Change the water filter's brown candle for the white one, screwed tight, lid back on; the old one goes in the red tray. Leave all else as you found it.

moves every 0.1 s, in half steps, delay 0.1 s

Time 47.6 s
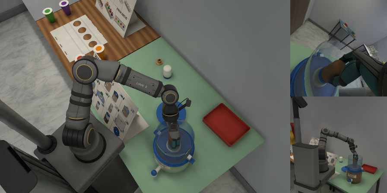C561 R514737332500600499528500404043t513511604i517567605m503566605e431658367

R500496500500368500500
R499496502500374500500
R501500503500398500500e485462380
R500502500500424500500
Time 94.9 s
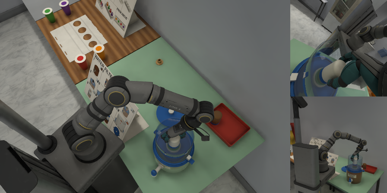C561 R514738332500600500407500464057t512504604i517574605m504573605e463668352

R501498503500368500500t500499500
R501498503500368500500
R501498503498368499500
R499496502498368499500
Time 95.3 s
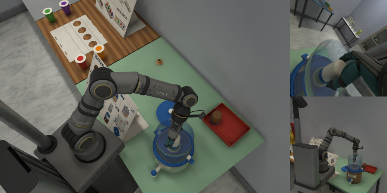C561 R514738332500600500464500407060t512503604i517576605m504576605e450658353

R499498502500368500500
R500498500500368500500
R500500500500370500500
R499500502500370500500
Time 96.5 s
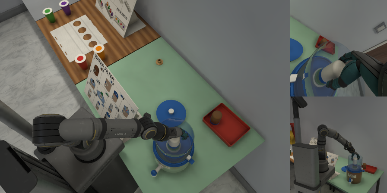C561 R514737332501600500596499529060t512503604i517576605m504576605e424653301

R500504500499374502500
R500504500500370500500
R502502501502368501500
R502502501500368500500e599608470
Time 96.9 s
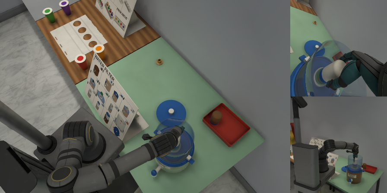C561 R514738332500600500545500589060t512503604i517576605m504576605e435680274

R502500501500368500500e605558514
R502498501500368500500e606524543
R502496501500370500500e604504562
R502494501498370499500e600492577
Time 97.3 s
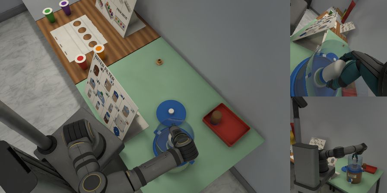C561 R514738332500600501464499593060t512503604i517576605m504576605e454689278

R502494501498370499500e586480587
R501494503498368499500e574472594
R501494503498368499500e558474589
R502494501499370497500e540468581
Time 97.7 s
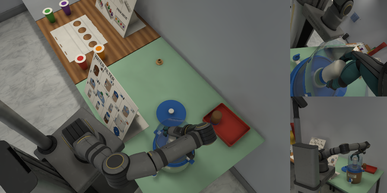C561 R514738332499600501407499536060t512503604i517576605m504576605e469685294

R502494501499382497500
R502492501497400497500
R502492501496430499500e505486525
R502494501498464499500e500488515
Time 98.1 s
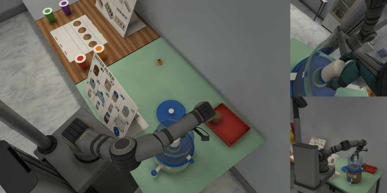C561 R514738332499600500404500472060t512503604i517576605m504576605e472682302

hold
hold
hold
Rt500505500i501495500m500497500
R500500500t500507500i501493500m500495500
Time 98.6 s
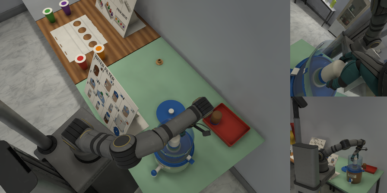C561 R514737332499600500406499467059t512503604i517575605m504575605e472681303

hold
Rt500506500i500494500m500495500
Rt500505500i500495500m500495500
Rt501500500i500495500m500495500
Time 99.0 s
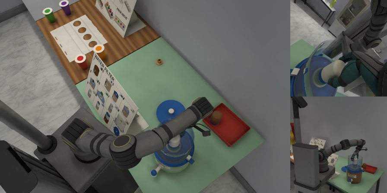C561 R514737332499600500406499467047t512509604i518568605m504569605e472681303

Ri500500501m500495500
Rm500495500
Rt500503500i499499500m499500500
Rt500510500i499494499m500498499
Rt501517498i499490498m500496498
Rt501520497i500488498m500494498
Rm500494499
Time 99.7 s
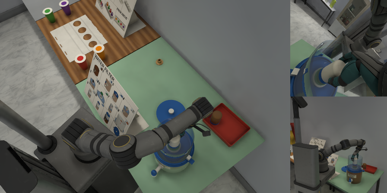C561 R514738332500600500406500467043t512511604i518566605m503566605e472681303

Rt501519497i500488498m500493499
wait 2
R500500500500528500500
R500500500500558500500
R500500500500594500500
R500500500500614500500
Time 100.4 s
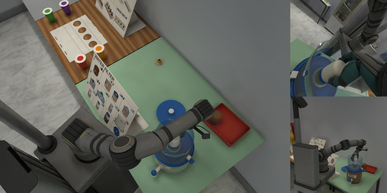C561 R514738332500600500401500489043t512511604i518566605m503566605e471682300

R500502500500628500500e459484450
R500502500500630500500
R500502500500632500500
R500502500500632500500e414452453
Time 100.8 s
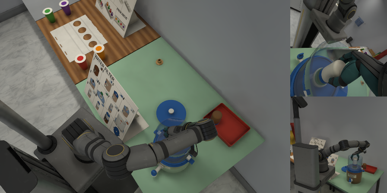C561 R514738332500600500422500563043t511511604i518566605m503566605e462678291

R500502500502632501500
R500502500502632501500
R500500500500632500500e393424509
R500500500500632500500
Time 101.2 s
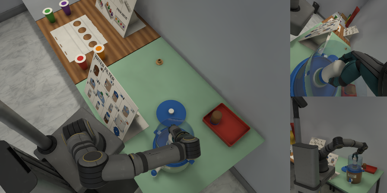C561 R514738332500600500494500600043t511511604i518566605m503566605e444667288

R499500502501632498500
R499500502501630498500t504519497
R500500500500620500500
R500500500500610500500
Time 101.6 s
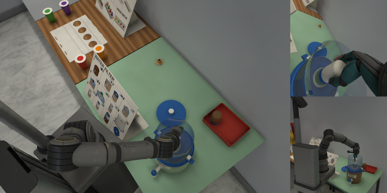C561 R514738332500600501570499572043t512511604i519566605m503566605e429652303

R500500500498596499500
R500502500498578499500
R500504500499562502500
R500502500500554500500
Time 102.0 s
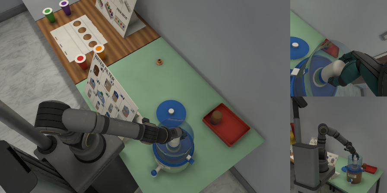C561 R514738332501600500598500522043t513511604i519566605m503566605e424646323

R499502502500552500500
R499502502500554500500t500518497i498487498m501493498
R499502502502560501500
R500502500500566500500
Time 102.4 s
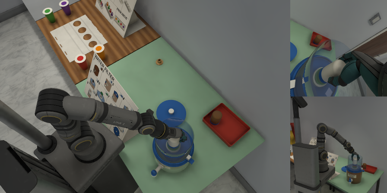C561 R514738332500600500599500488043t513511604i518567605m503566605e424646328

R502500501500570500500
R502500501498584499500
R502500501500604500500
R502500501500622500500
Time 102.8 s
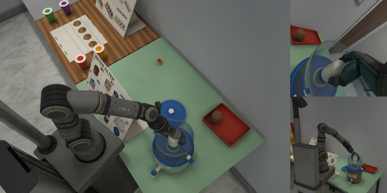C561 R514738332500600500583500444043t513511604i518567605m503566605e429646332

R502500501500630500500
R500502500498634499500
R499502502499634502500
R499502502499634502500
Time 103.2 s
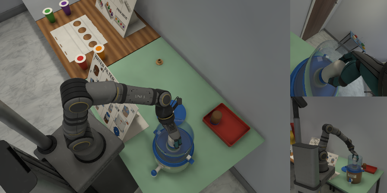C561 R514738332501600500516500401043t512510604i518566605m503565605e445651339

R499502502499632502500
R499502502500632500500
R501500503502632501500
R501500503502632501500
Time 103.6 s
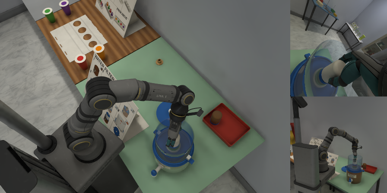C561 R514738332501600499437500422043t512510604i518566605m503565605e459660343

R501502503502632501500
R501502503501622503500e537536501
R499502502501604503500e524538537
R501500503502574501500e514536555
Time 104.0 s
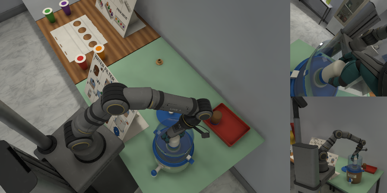C561 R514738332499600499400499491043t511510604i517566605m503566605e467667343

R503500503501540498500t504520497i500489499m501494499
hold
hold
hold
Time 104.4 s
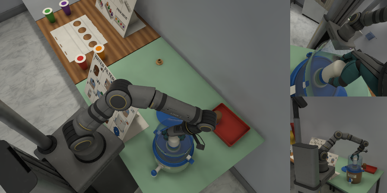C561 R514738332499600499401499516043t511511604i518566605m504566605e468670348

R502500501503496499500t502510499i499494499m500496499
R502500501503494499500t500499500i500499500m500499500
R501500503503492499500i500501500m500501500
R503500503500488500500t500498500i500501500m500502500
R503500503500468500500t500498500i500502500m500502500
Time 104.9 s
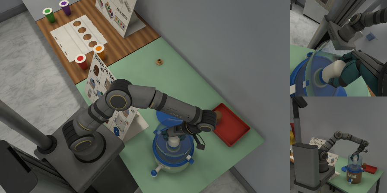C561 R514738332499600500401499513046t511509604i518568605m503567605e467670348

R501500503500440500500t500497500i500503500m500503500
R501498503501408498500t501494500i500508500m500508500
R501498503501386498500
R501498503500374500500i500505500m500505500
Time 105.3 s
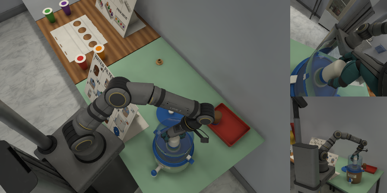C561 R514738332500600500404500472055t511505604i518573606m503573605e463667352

R499498502500370500500t501499500i500501500
R499496502500368500500
R499496502498368499500
R501498503498368499500
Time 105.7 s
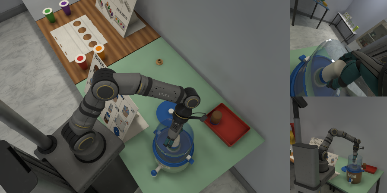C561 R514738332500600500455500411060t512503604i518576605m503576605e450658353

R501500503500368500500
R499500502500368500500
R499500502500370500500
R499500502500370500500
